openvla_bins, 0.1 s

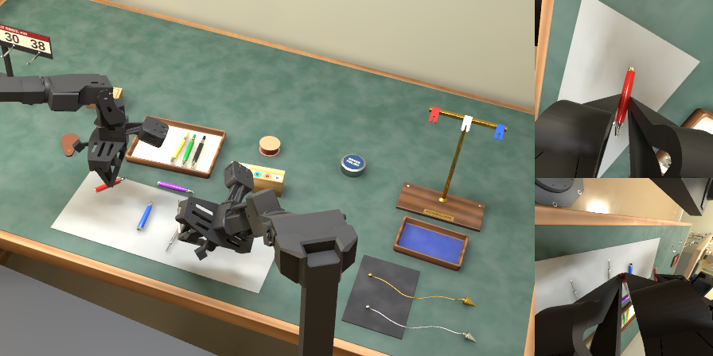R -147 101 1473, -66 18 72, -72 -43 -55, 5. L -297 5 1597, -2 79 61, 9 -60 79, 9. Camera 1220, 6 -70 -72

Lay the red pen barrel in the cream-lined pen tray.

128 128 128 128 128 128 2 136 126 127 112 116 102 18
